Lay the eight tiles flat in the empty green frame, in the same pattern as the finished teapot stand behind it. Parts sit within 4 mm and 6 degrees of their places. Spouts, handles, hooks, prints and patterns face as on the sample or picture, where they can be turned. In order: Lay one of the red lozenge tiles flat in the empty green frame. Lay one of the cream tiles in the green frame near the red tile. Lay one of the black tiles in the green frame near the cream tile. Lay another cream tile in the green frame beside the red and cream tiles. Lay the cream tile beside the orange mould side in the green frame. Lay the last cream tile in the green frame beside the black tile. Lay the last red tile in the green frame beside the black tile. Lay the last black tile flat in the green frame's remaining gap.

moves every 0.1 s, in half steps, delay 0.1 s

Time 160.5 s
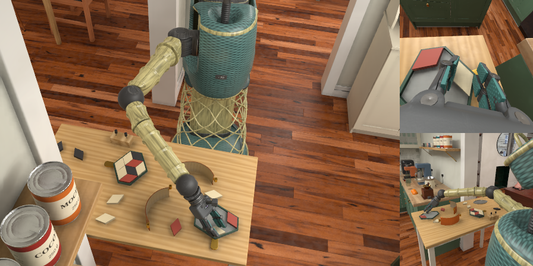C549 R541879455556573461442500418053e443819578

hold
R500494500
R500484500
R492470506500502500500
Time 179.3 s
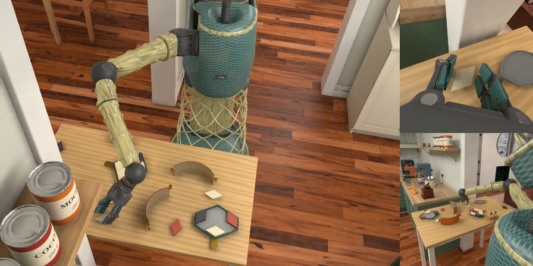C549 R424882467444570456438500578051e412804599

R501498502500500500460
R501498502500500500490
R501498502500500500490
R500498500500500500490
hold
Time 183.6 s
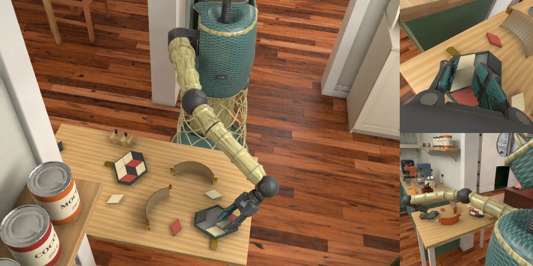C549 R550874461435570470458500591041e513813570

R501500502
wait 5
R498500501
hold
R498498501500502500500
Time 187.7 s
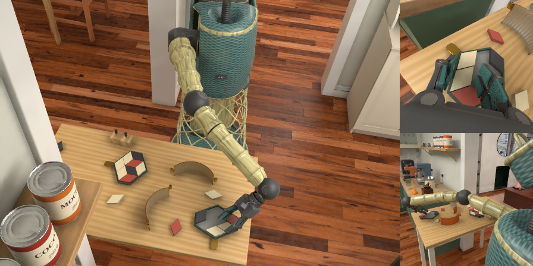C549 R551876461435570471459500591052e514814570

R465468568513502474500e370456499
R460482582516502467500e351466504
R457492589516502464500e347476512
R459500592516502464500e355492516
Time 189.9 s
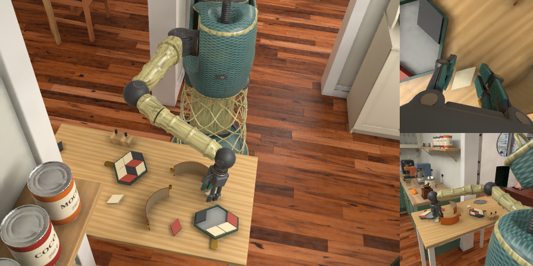C549 R533883500479597492462500593052e450811576

R501506502
hold
R500500500500500500460
R500500500500500500460
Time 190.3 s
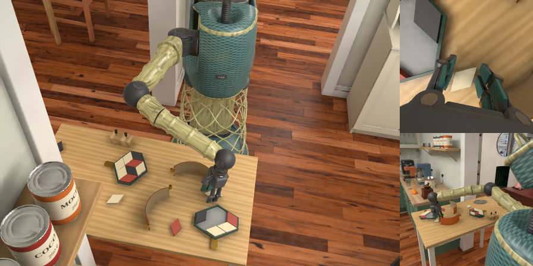C549 R533884500479597492462500593051e450811576

R500500500500500500460
R501500502500500500490
R501500502500500500490
R500500500500500500490
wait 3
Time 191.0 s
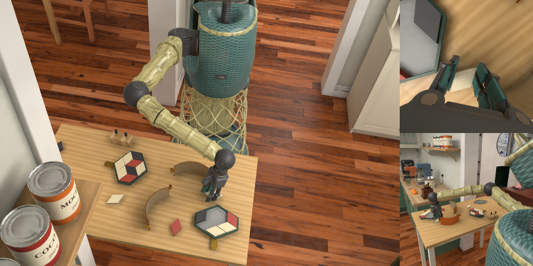C549 R533884500479597492462500593041e450811576

hold
R502490499
R502478496
R505464479
R509456457499498498500
R515464434500496500500e547496487
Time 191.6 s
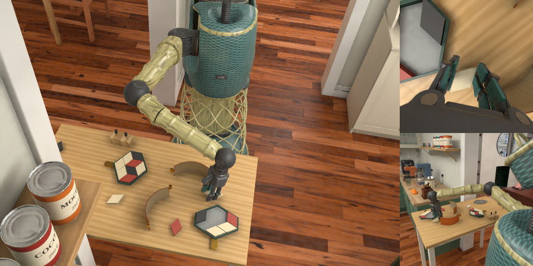C549 R534879497479597492462500593041e453808575

R515480421500496500500e561506482
R516490428498496501500e559510483
R513492442
R508494465497498500500
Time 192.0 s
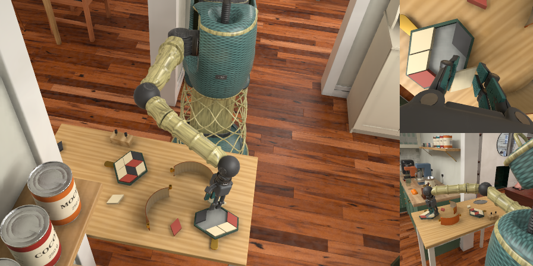C549 R537875482479598492460499592041e466810572

R503500481497498500500
R501504492
R500508497
hold
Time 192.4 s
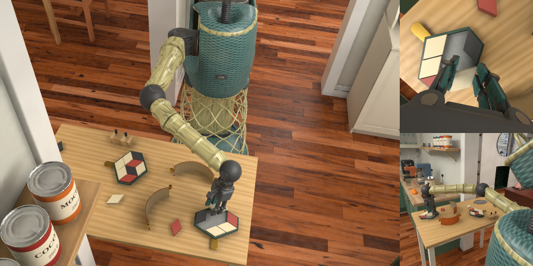C549 R538875478480597491459500591041e468811571

hold
hold
hold
R500500500
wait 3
R498504501
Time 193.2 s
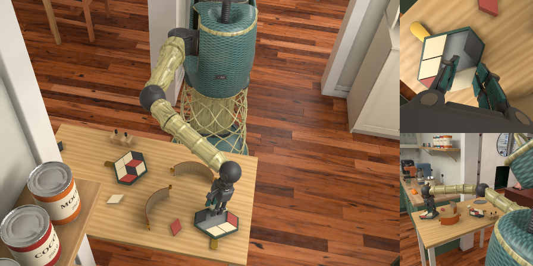C549 R538875478480597490459500591041e468811571

R496508501
R496516501
R498522501
R501520502
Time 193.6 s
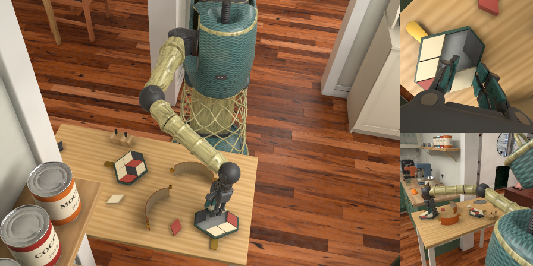C549 R537879478479597491459500591041e467813571

R502512503
R501506504
R501504504
hold
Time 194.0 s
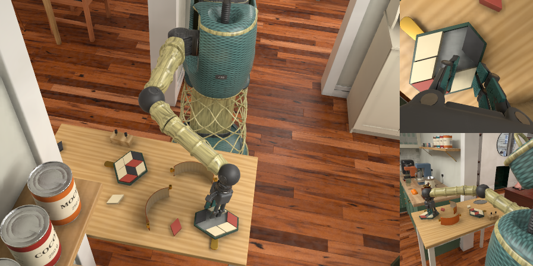C549 R537881479480597490459500591041e466813571

hold
hold
R500498500500500500511
hold
hold
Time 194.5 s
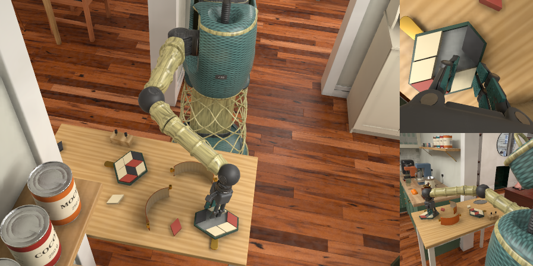C549 R537881479480597491459500591052e467813571

R501500502
R501494502
R500484500
R490468502500500503500
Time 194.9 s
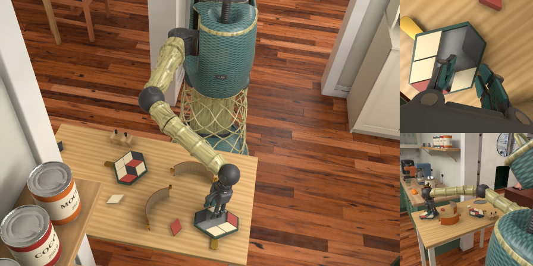C549 R537881479480597491459500591052e466813571

R469456505498502504500
R441452507497506507500
R413458512496508512500
R399466512495510513500
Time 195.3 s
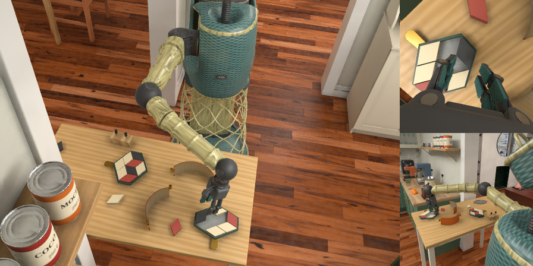C549 R528871480475596489462500592052e458806574

R393472514494510516500
R391474515494510516500e435482526
R393478514496512515500
R390480514497512517500
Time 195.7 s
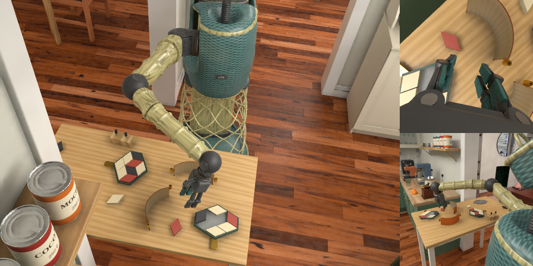C549 R505865483464592487468501595052e444801580

R390482514497510517500
R391484515497510517500
R390486514497512517500
R390492514497512517500
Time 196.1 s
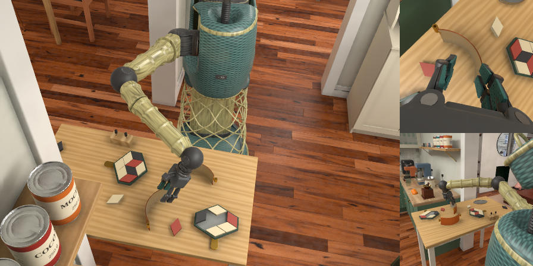C549 R480862486452587488476500597052e432797587

R392498512497510517500
R393504514497510517500e453504528
R392510512497510517500e457508525
R392520512498510518500e460512523
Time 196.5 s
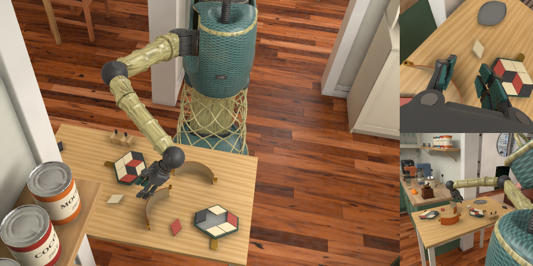C549 R460861488443581490483500599052e424797592

R394528513498510518500
R410538511499510516500
R431548509498508511500
R457548505499504508500
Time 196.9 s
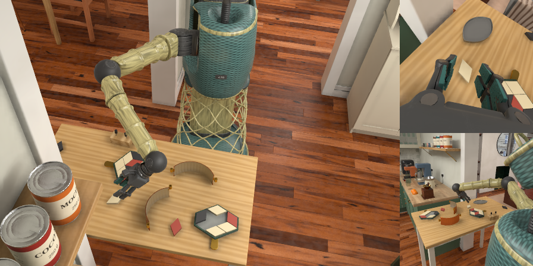C549 R435869491432573494491500600052e415801597

R478544503
R493530500
R500518500
R501508502
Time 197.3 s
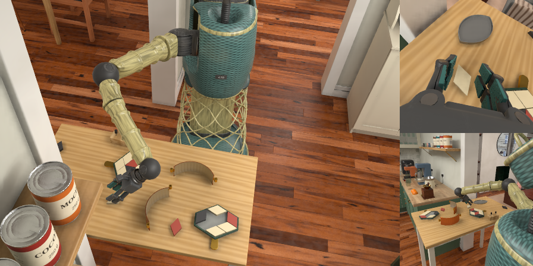C549 R430877492430571494492500600052e415804596

R501504502
hold
hold
hold
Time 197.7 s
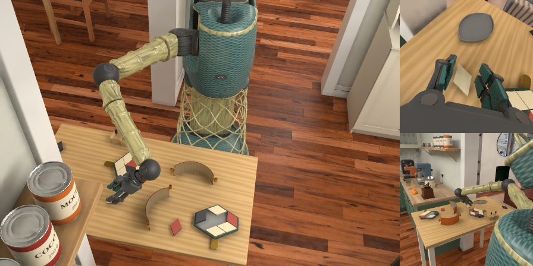C549 R430878492430571494492500600052e415804596

hold
hold
hold
R503498500
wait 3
R501504502500502500500
R503510500500504500500
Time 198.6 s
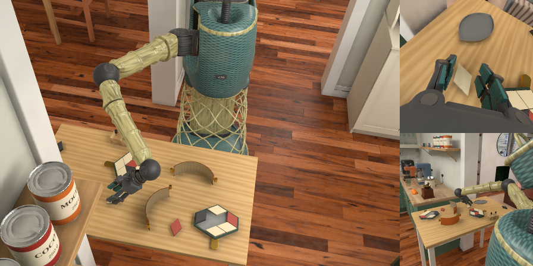C549 R431878492430571495493500600052e415805596

R502514499
R500514500
R501510502
R501504502
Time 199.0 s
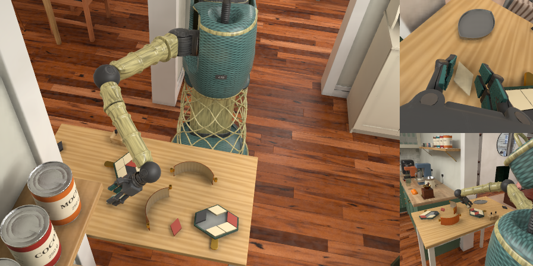C549 R431882492430571496494500600052e416806595

hold
R500498500500500500460
R500498500500500500460
R502498499500500500460
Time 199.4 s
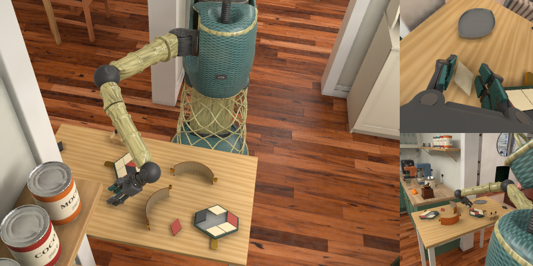C549 R431882492430571496494500600041e416806595

R503500500500500500490
R501500502500500500490
R501500502500500500490
hold
hold
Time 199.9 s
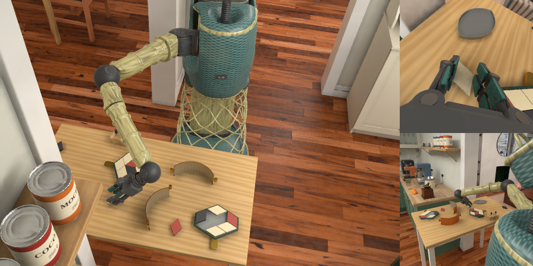C549 R431882492430571496494500600041e416806595

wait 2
R500488500
R503476500
R510454498500494500500
R521438495500486500500
R535436490500476500500
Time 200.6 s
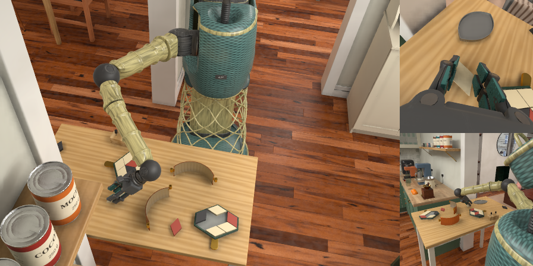C549 R432875491430571493491500600041e415802597

R547444487498468501500
R553458485498464501500
R553466485500462500500
R553472485500462500500
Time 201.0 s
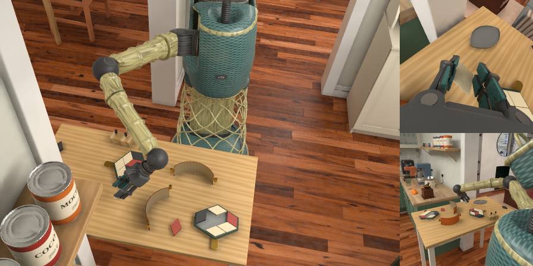C549 R442864488433571477467500594041e414796599

R553476485500462500500
R553482485500462500500
R555484484500462500500
R555486484499462498500e492502506
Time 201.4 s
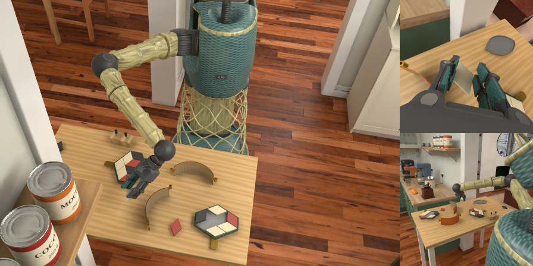C549 R453860485442571459442499581041e414793601

R553490485499462498500
R553494485500462500500
R553494485500462500500
R556496485499462498500
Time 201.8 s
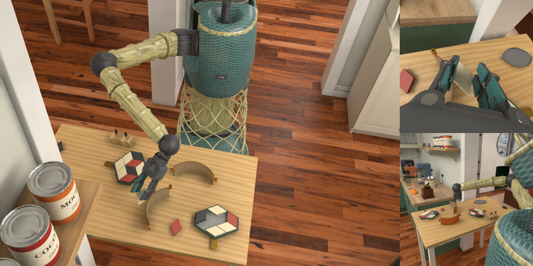C549 R465858481456571445421499562041e412793602

R553496485499462498500
R551500486500462500500
R551502486499462498500
R553504485499462498500
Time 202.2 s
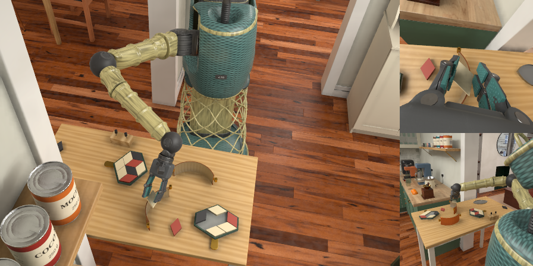C549 R476858478473571435407499537041e411794602

R553504485499462498500
R553506485500462500500
R553506485500462500500
R553508485499462498500
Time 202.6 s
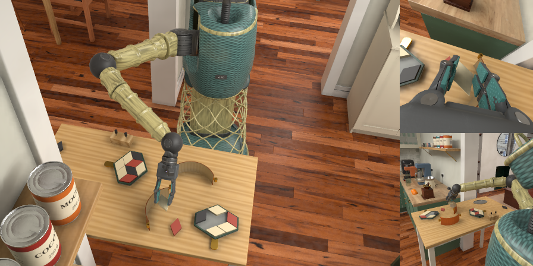C549 R488859474493571430400499510041e412795601

R554508487499462498500
R551508486499462498500
R553508485499462498500
R554510487500462500500
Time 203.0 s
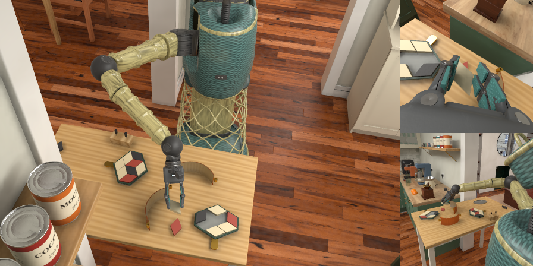C549 R499861471513571431402500481041e414798599

R554510487498462501500
R553508485499462498500e513530481
R551508486499464498500
R551512486500464500500
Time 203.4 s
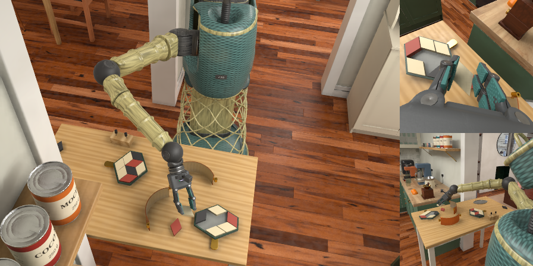C549 R511863468532571438411500454041e417803595

R553514485500462500500
R553512485499462498500
R550516487499464498500
R544520489498468501500
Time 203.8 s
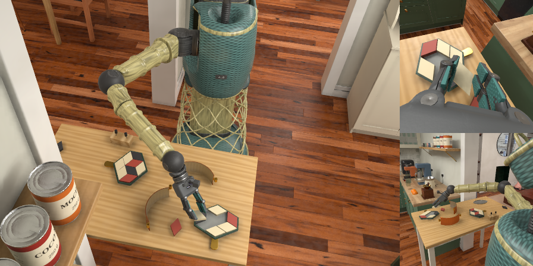C549 R523866465549571449427500431041e423813589

R536520489498474501500
R528524495499482498500
R515526497499488498500
R507520500
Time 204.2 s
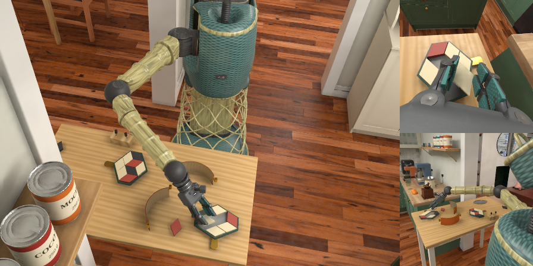C549 R530871463557571458440500420041e428822585

R503510500
R503504500
hold
hold
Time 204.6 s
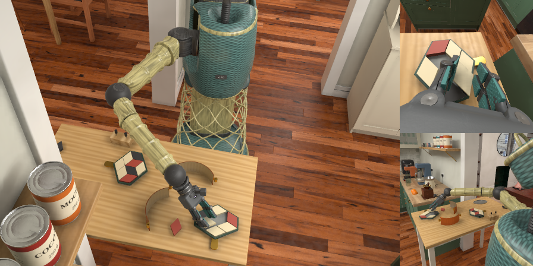C549 R530874463558571459442500419041e428823585

R498500501
hold
hold
hold
R502502503
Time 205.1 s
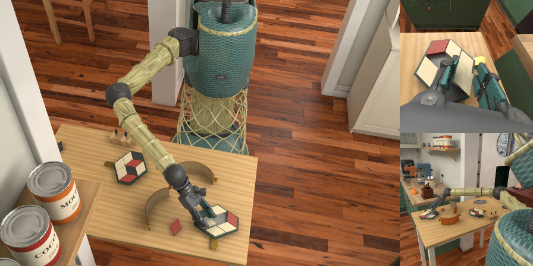C549 R530874463558571459442500419041e428823585

R503506505500498500500
R502506503
hold
R501500502
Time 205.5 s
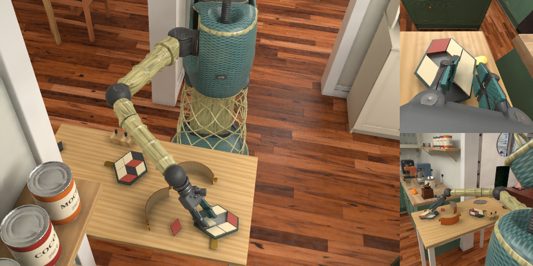C549 R530875463558571460442500418041e428823585

hold
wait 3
R503502500
R503506500
R503510500
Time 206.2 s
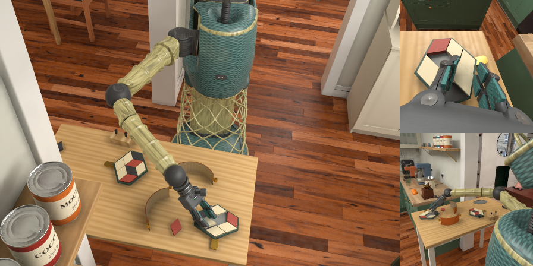C549 R530876463558571460442500418041e428824585

R500512500
R499512498
R497510500
R497506500
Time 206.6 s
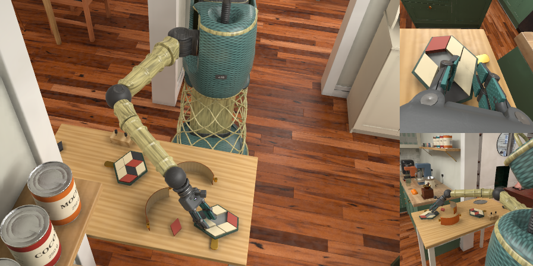C549 R530879463558571460443500418041e428825585

R497504500
hold
hold
R500500500501500502511
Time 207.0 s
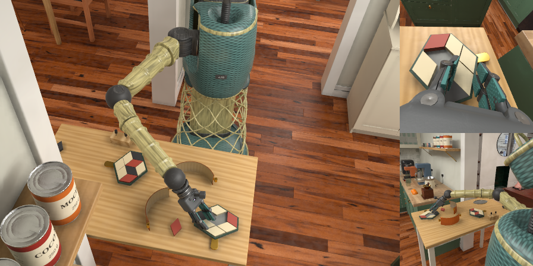C549 R530879463558571460442500418041e428826585

hold
hold
R501498502
hold
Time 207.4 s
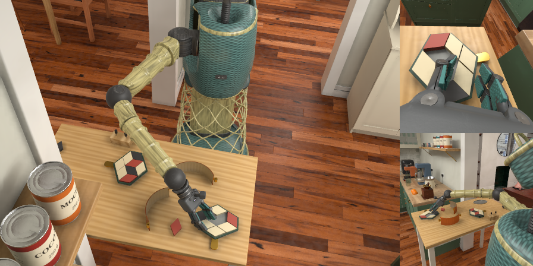C549 R530879463557571460442500418052e428825585

R503490500
R500478500
R488466501499506498500
R474458498499514498500
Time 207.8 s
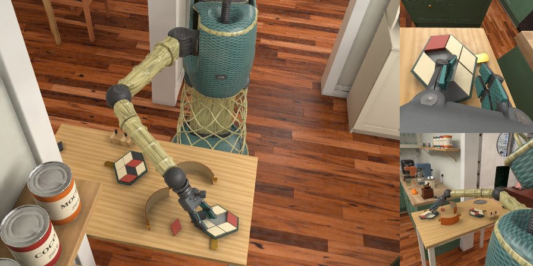C549 R530877463557571460442500418052e428824585

R456464497500524500500
R443474496500530500500
R436484496500534500500
R433492495500536500500
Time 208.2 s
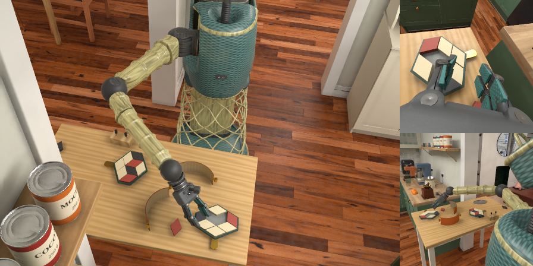C549 R521870462551571451430500429052e423816589

R433502495501536502500
R436510496501534502500
R443518496500530500500
R454526498500524500500
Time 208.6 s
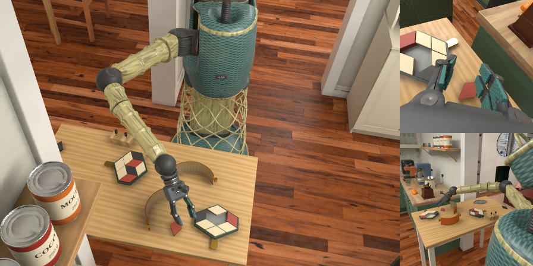C549 R505871461534571438412500452052e417806594

R472530498500516500500
R487530499501510502500
R496524501
R500512500
